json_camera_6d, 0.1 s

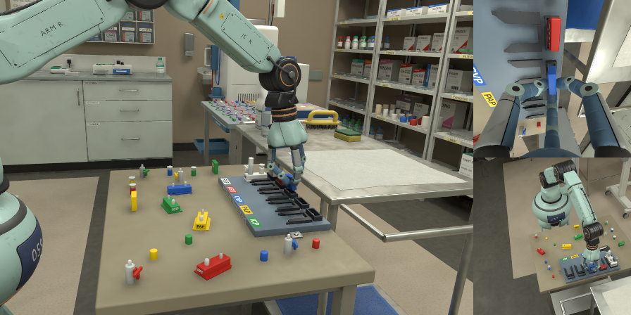R 135 54 948, 15 96 25, 96 -8 -28, 10, tips 0 -12 146, 13 7 145, -10 5 145. Base. Camera 374, 4 -96 -28
{"arm": {"position": [0.135, 0.054, 0.948], "rotation": [0.247, -0.277, 0.929, 0.958, -0.076, -0.277], "gripper": 0.010, "thumb": [0.000, -0.012, 0.146], "index": [0.013, 0.007, 0.145], "middle": [-0.010, 0.005, 0.145]}, "base": [0.000, 0.000, 0.000]}

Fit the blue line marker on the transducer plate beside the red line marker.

{"arm": {"position": [0.133, 0.056, 0.948], "rotation": [0.263, -0.275, 0.925, 0.953, -0.071, -0.293], "gripper": 0.000, "thumb": [0.000, -0.006, 0.143], "index": [0.008, 0.002, 0.142], "middle": [-0.008, 0.003, 0.144]}, "base": [0.000, 0.000, 0.000]}
